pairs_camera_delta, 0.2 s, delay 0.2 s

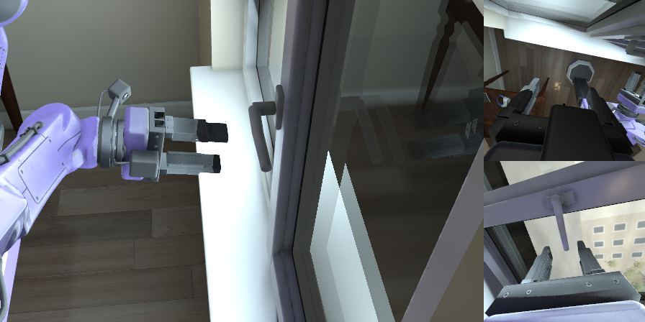R -37 -17 810, 98 5 21, 19 -68 -71, 50. L -87 -313 894, -2 68 73, 11 73 -68, 94. Camera 1911, 2 -68 -73

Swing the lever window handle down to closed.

R: position x=+69 y=+5 z=+17 rotation rx=+0.0 ry=-0.1 rz=-0.1 grip=-3 | L: position x=+1 y=+0 z=+0 rotation rx=+0.0 ry=-0.1 rz=+0.0
